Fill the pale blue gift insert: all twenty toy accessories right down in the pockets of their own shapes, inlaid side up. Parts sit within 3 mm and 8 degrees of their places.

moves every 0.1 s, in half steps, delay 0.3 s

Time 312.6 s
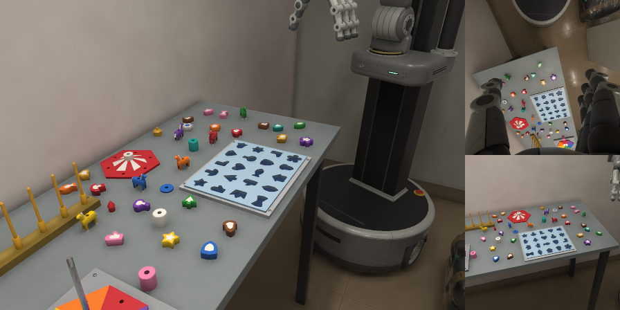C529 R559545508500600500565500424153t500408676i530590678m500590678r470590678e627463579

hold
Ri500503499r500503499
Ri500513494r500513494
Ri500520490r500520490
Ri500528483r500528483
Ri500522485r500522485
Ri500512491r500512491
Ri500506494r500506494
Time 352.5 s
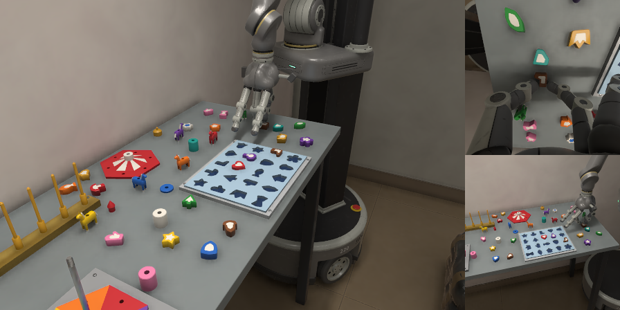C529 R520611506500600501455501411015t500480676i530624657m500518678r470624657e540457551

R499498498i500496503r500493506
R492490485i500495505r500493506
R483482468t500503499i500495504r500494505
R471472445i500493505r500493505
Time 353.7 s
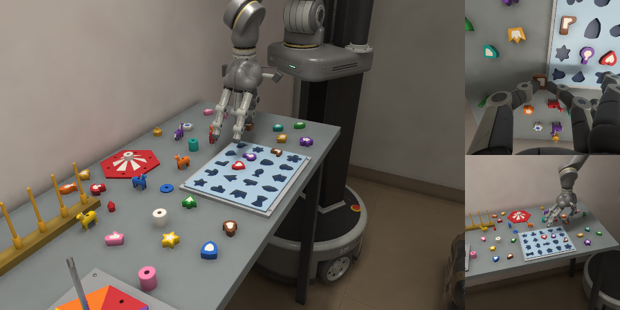C529 R505602478500600501454501411012t500481676i530612667m500516678r470611667e533463541

R460530427
R472526448498502501500
R483516468
R491508487
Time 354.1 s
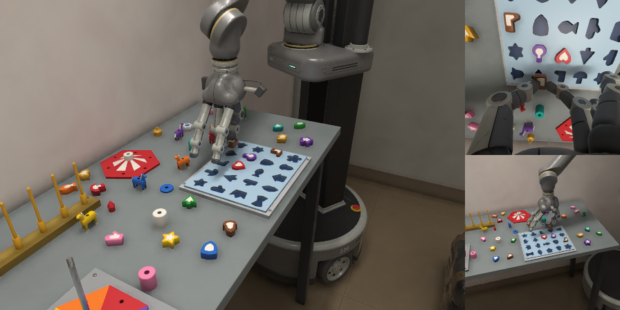C529 R494604456501600501452501412012t500481676i530611667m500516678r470611668e525474527

hold
hold
hold
hold
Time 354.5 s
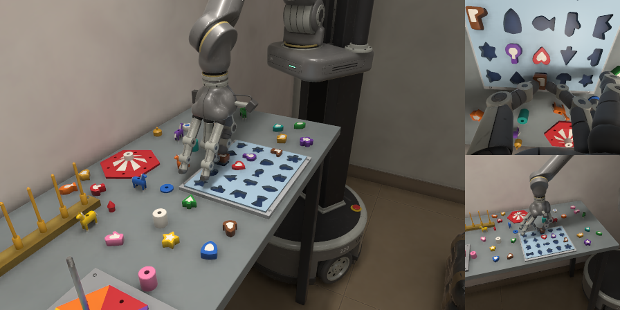C529 R489608448500600500451500413012t500481676i530611667m500516678r470611668e522481521

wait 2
R500502500
R498504499
R498506499
R498506499
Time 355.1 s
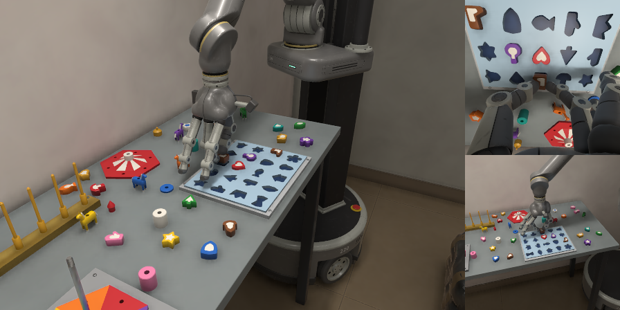C529 R489608448500600500451500413012t500481676i530611667m500516678r470611668e522481521

R500508500
R499508502
hold
hold
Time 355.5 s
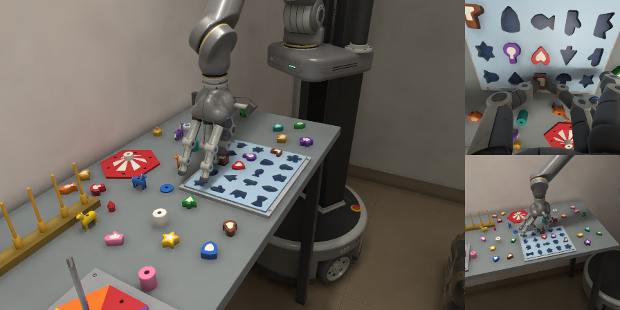C529 R489609447500600500451500413012t500481676i530611667m500516678r470611668e522482521

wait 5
Rt500502499m500497499
R500498500t500501500m500499500
Rt500499500m500501500
R498496499t500497500m500502500
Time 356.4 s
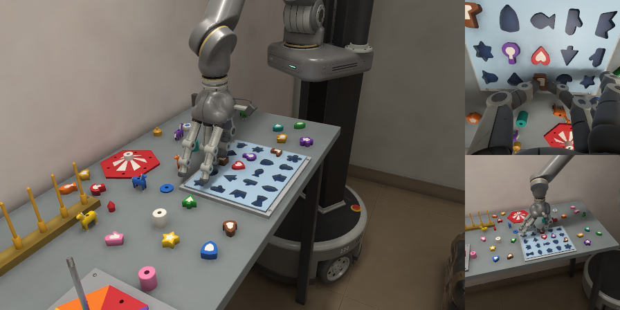C529 R489610448500600500451500413012t500481676i530611667m500516678r470611668e521482520

R483490501499492502500t500496500m500504500
R462480501497482503500t500493500i500502498m500507500r500503498
R438468498494468506500t500486500i500508494m500514500r500508494
R418462496493458508500t500486500i500510492m500514500r500511492
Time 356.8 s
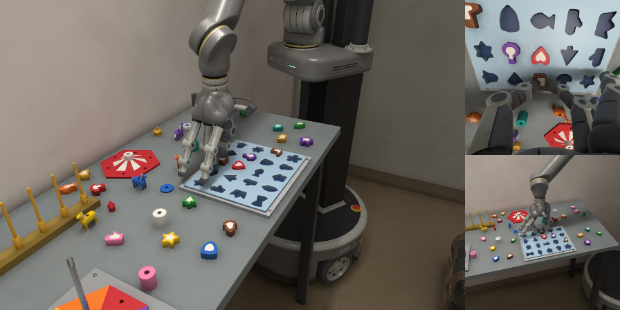C529 R489610448500600500451500413014t500480676i530611667m500517679r470611668e521482520

R404472492493450510500i500510493r500510493
R394488484492444514500i500507495r500507495
R390496477491442516500i500504497r500503497
R392498471493442517500
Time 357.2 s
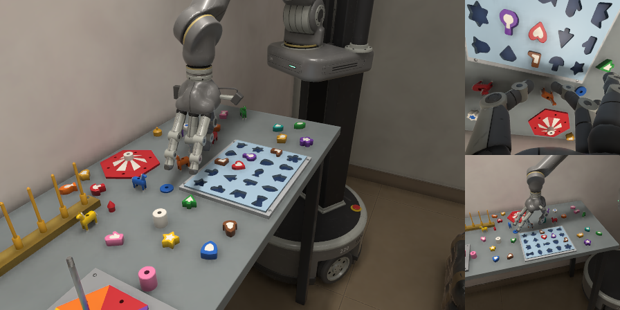C529 R476604447496600496473495404037t500469676i530617663m500529679r470617663e517482524

R396500464494442519500r500502498
R398502456494442521500
R401502449495444522500r500505496
R404502444497446522500r500504496
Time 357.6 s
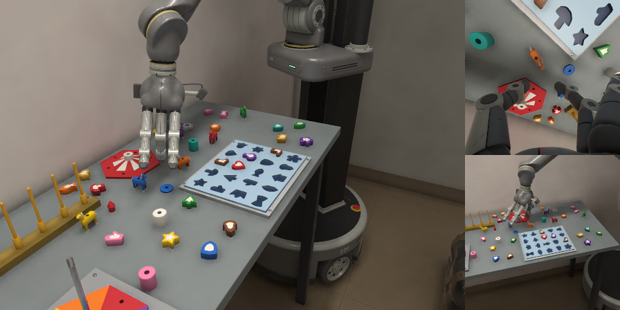C529 R452602442489599487517489402048t500463676i530624658m500534679r470621660e505489527

R419514442497452522500r500502498
R436526449496460520500
R457524462498472514500
R474516475499482510500
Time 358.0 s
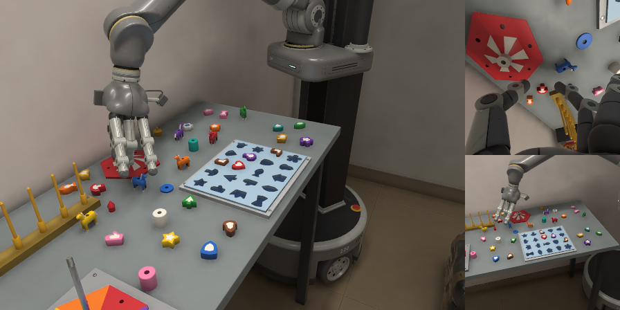C529 R430602431482596478558492419048t500463676i530624658m500534679r470624658e495504524

R490508486
R497502495
hold
hold
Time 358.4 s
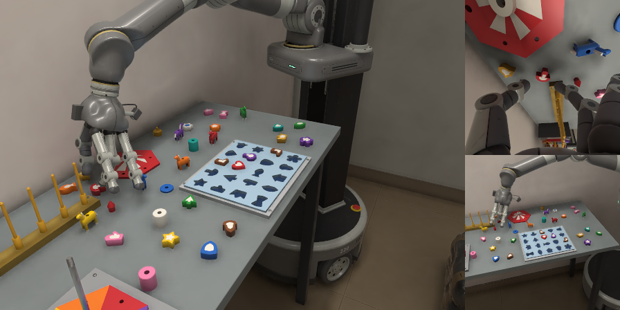C529 R419607423478594473575499434048t500463676i530624658m500534679r470625657e492519519

hold
hold
hold
hold
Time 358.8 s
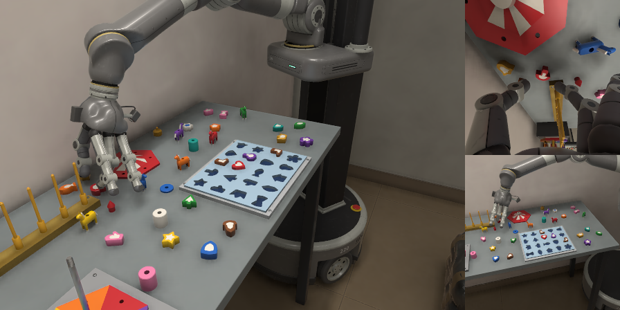C529 R419607422477593473576499435048t500463676i530624658m500534679r470625657e492520519

hold
R500512500t500506500m500494500
R500524500500502500500
R500528500m500494500
R500524500t500506500m500494500
R500516500t500506500m500494500
R500508500t500506500m500494500
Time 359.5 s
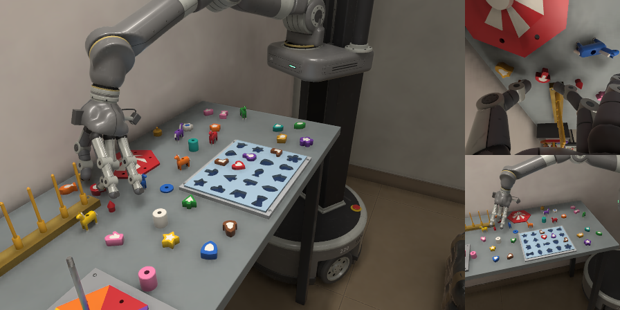C529 R419609422477593473576499435043t500465676i530624658m500532679r470625657e492521518

Rt500501499m500498499
R499498502t500503499i500499501m500494498r500497503
R500492500i500496503r500493506
R501482502500502500500t500504499i500495505m500494498
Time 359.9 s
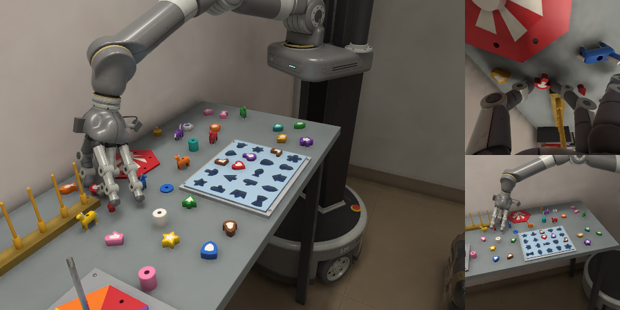C529 R419613422477593473575499434030t500472676i530624658m500525679r470625657e491523518

R509468517500508500500i500495504
R516458536500516500500i500493505r500495503
R525446556500524500500r500495504
R534444573500532500500i500494504r500494504
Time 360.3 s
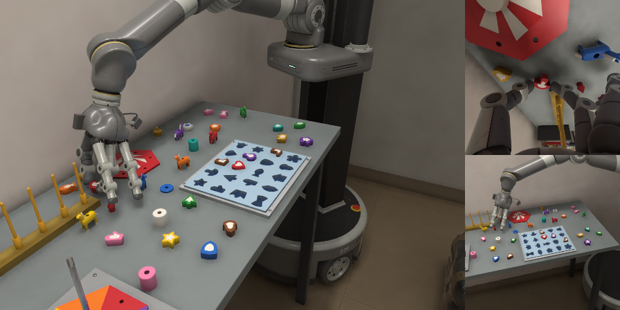C529 R419611423477593473574499433030t500472676i530620661m500525678r470619662e492521518

R541462592500542500500
R548486604501546498500i500497502
R551498608502548499500
R550500609502552499500
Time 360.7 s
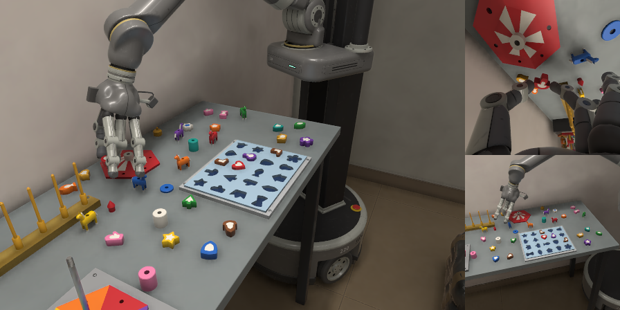C529 R425600436471593478559499419030t500472676i530613666m500524678r470613666e496500525

R552500612502552499500
R549500613502552499500
R549500613502552499500
R550502609502552499500
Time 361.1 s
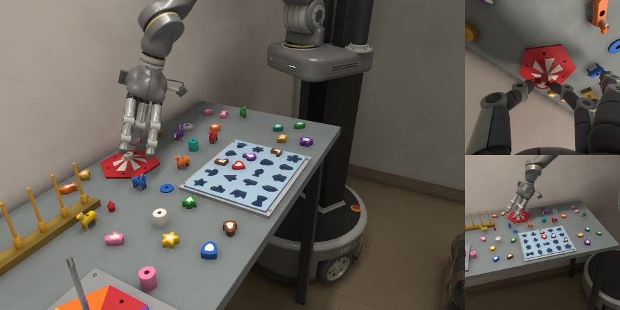C529 R436599461465593489524498403030t500472676i530611667m500524678r470611667e509481532

R550502609502552499500
R550502611502550499500
R547520613502550499500
R548546611502552499500
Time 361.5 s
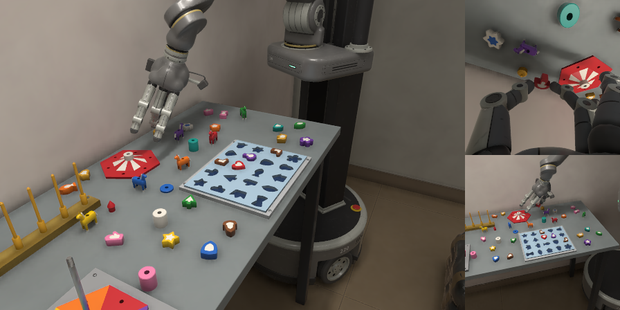C529 R447599486464593503485498401030t500472676i530611667m500524678r470611667e522470536

R542552596502546499500
R534542581502538499500
R526528560502528499500
R517520539502518499500
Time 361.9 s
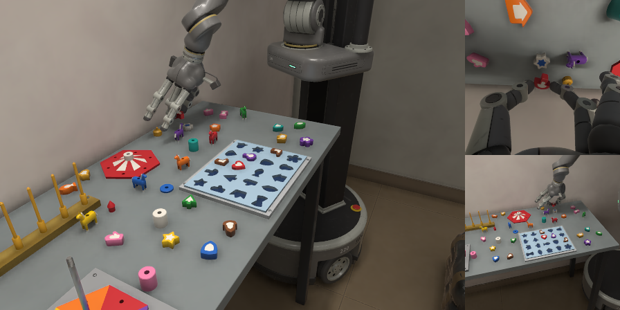C529 R458605511468593516449498414030t500472676i530611667m500524678r470611667e529465539

R509510519
R503502505500502500500
R500500500
hold
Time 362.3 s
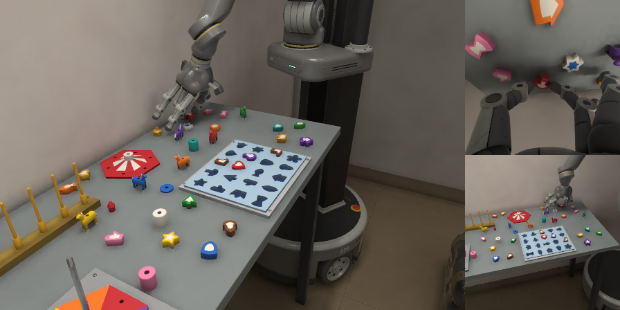C529 R463611523472593523434499425030t500472676i530611667m500524678r470611667e530466538

hold
R500506500
R500512500
R500510500
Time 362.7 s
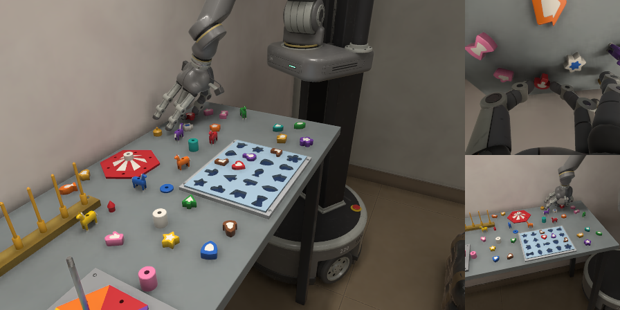C529 R463611523472593523434499425030t500472676i530611667m500524678r470611667e530466538

hold
hold
hold
Rm500496499
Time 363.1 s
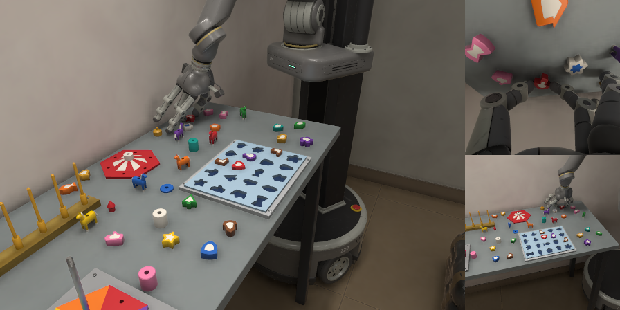C529 R463613523472593523434499425030t500472676i530611667m500524678r470611667e529467536

R500498500t500502500m500498500
R500496500t500499500m500501500
R500496500t500498500m500502500
R500490500t500496500m500503500
R502480501t500495500m500504500
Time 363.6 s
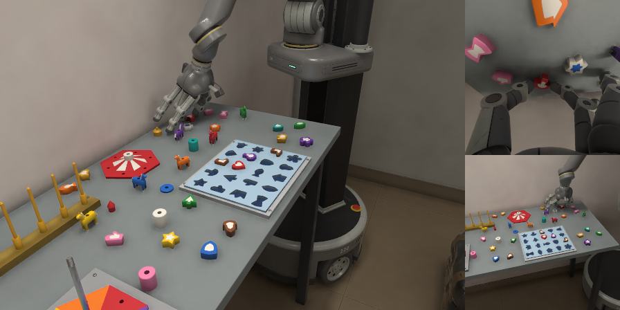C529 R463613523472593523434499425030t500472676i530611667m500525678r470611667e529467536

R510468509495504494500t500492500i500506496m500509500r500506496
R521462521489508488500i500509493r500509493
R531468535482512484500i500511492r500510492
R542480542477516478500i500508494r500508494
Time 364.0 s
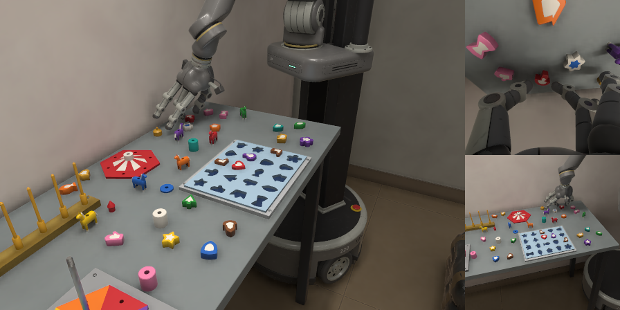C529 R463610523473594522434499425038t500468676i530611667m500529679r470611667e530465538

R543498543477516474500i500505496r500506496
R540510541478514475500i500502498
R531516530483512480500
R521514519489508488500i500503497r500501499
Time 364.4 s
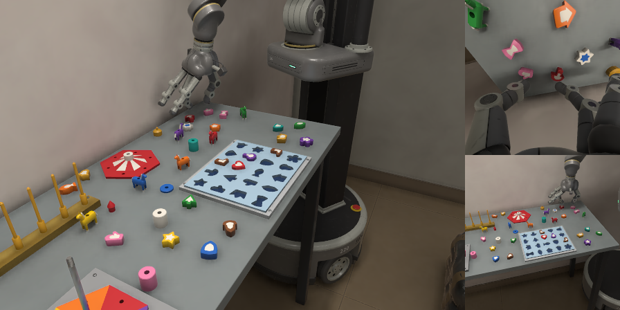C529 R471604530487599511427498432050t500462676i530623658m500535679r470623658e532458553

R510508509494504494500r500502498
hold
hold
Rr500503497
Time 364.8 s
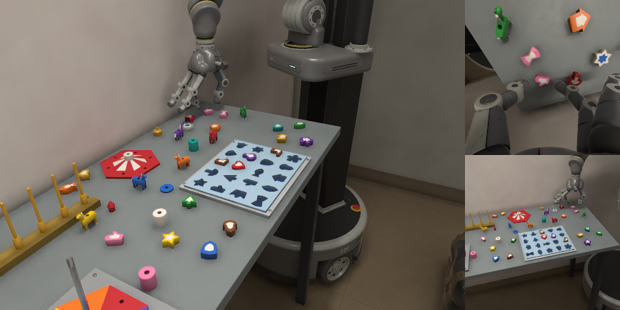C529 R477607535499600501422500437050t500462676i530622660m500535679r470623659e529457562

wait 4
R500512500t500506500i500503498m500494500r500502498
R500524500
R500528500t500506500m500494500
R500522500t500506500m500494500r500503497
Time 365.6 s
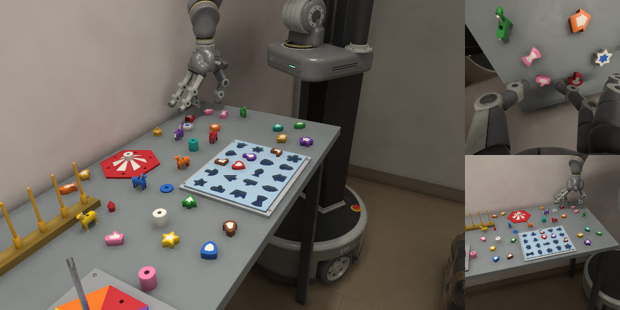C529 R477607536500600500422500438050t500462676i530622659m500536679r470622659e528457562

R502514501t500506500m500494500
R500508500t500506500m500494500
Rt500506500m500494500
R500498500t500502499i500499501m500496498r500503497
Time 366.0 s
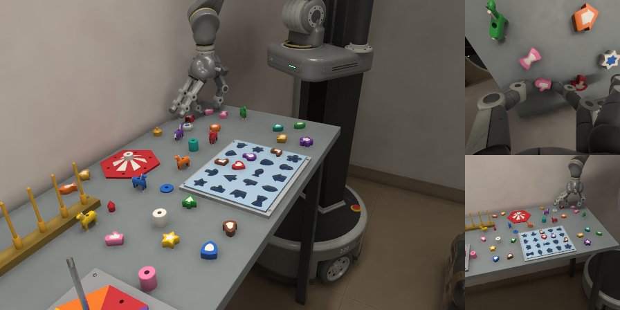C529 R477612536500600500422500438039t500468676i530624657m500530679r470621660e524459560

R500490500t500503499i500494505m500494498r500500499
R501482498500498500500i500493506r500499501
R505470485500490500500i500492506r500499501
R509460465500480500500i500493505r500499500
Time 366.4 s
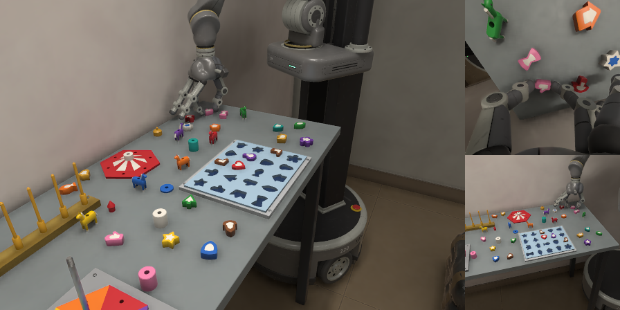C529 R477613536500600500422500438030t500472677i530624657m500526679r470621661e524460560

R516458442502470501500i500493505
R521464423502460501500
R527480406501450498500r500495504
R528494394501444498500
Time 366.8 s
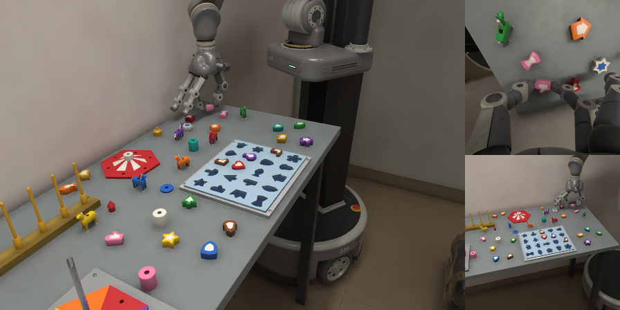C529 R478607532500600500427500432030t500472676i530616664m500525678r470618663e528457561

R529500390500442500500
R532500388498442499500
R531500390498442499500i500499501r500500499
R531502390498442499500
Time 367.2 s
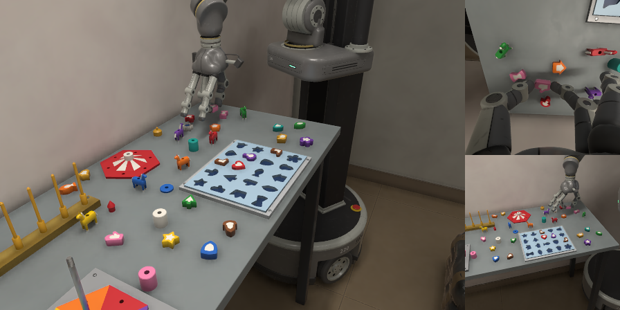C529 R484602512500600501456501410030t500472676i530611667m500525678r470614666e530458557

R532500388498442499500r500500499
R529500390498440499500r500499501
R529500392498442499500
R531500390498442499500
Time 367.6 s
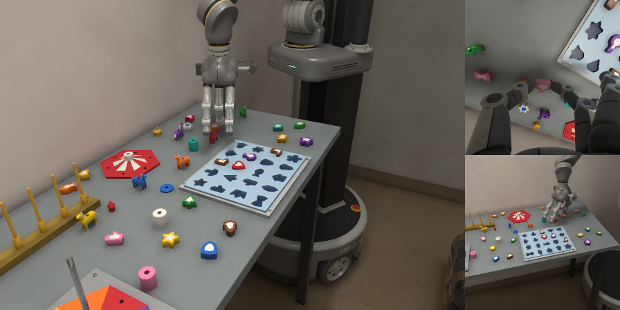C529 R491602488500600501500501400030t500472676i530611668m500525678r470611667e527462547

R532500388498442501500
R531500390498442501500
R531502390500442500500
R528508394500444500500
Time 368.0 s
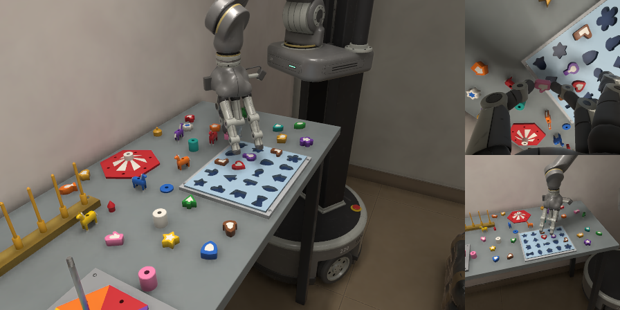C529 R498602463501600501544500410030t500472676i530610668m500525678r470611668e523470535

R525520405498450499500
R521530423498458499500
R514526446498472501500
R510516467498482501500
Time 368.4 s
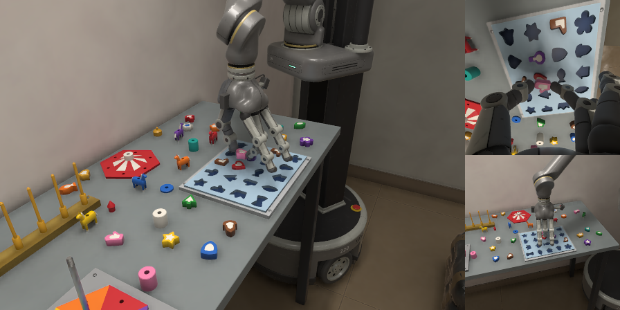C529 R504602442500600501575501434030t500472676i530610668m500525678r470610668e520482521

R505506485
hold
hold
R499500502498500499500
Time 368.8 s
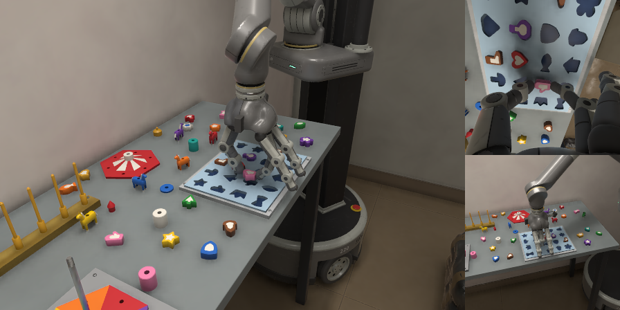C529 R508608426500600501591500459030t500472676i530610668m500525678r470610668e520492512

hold
hold
hold
hold
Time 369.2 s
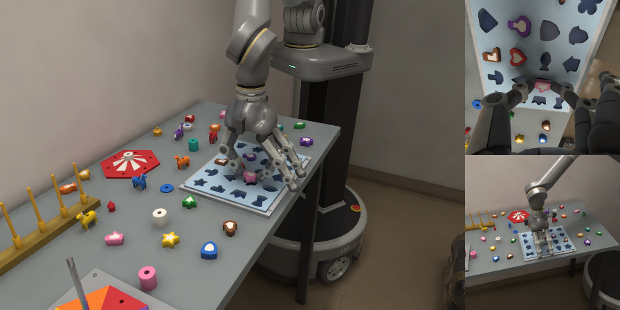C529 R508608426500600500591500459030t500472676i530610668m500525678r470610668e520492512

hold
R501502498500506500500
R501504498500510500500
R501506498
R500506500
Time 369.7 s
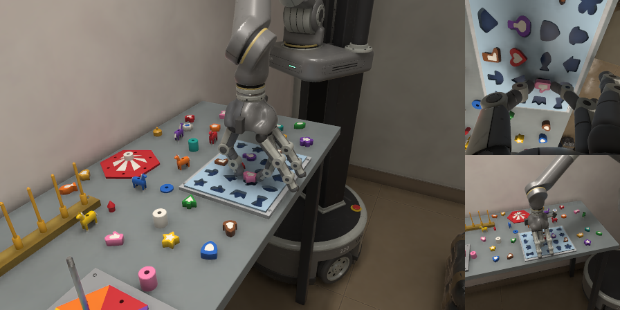C529 R508608426500600500591500459030t500472676i530610668m500525678r470610668e519492512

R500506500
R500508500
hold
hold
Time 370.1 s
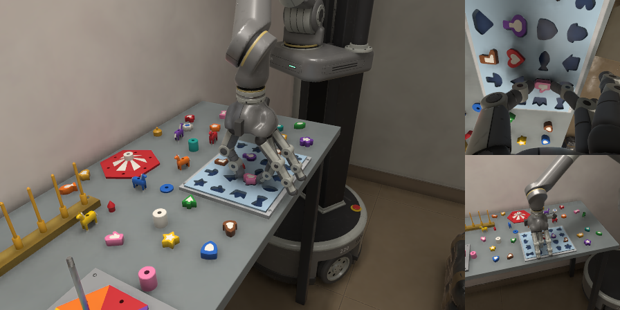C529 R508609425500600500589500455030t500472676i530610668m500525678r470610668e520493511

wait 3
R500500500t500502499m500498499
Rt500499500m500499500
R500498500t500498500m500501500
R499496502t500497500m500503500
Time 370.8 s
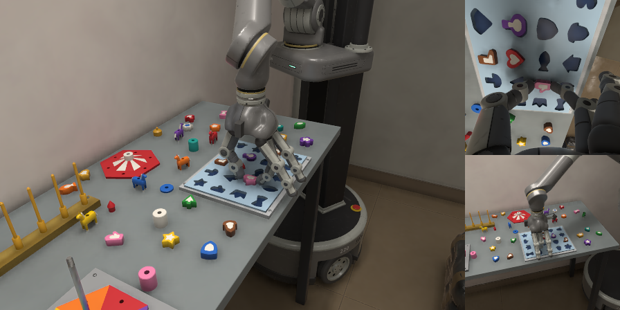C529 R508610425500600500589500455030t500472676i530610668m500525678r470610668e520493511

R499488502t500496500m500504500
R499480504t500495500i500504497m500506500r500504497
R495468517t500497500i500509493m500504500r500509493
R488462538i500511492r500511492
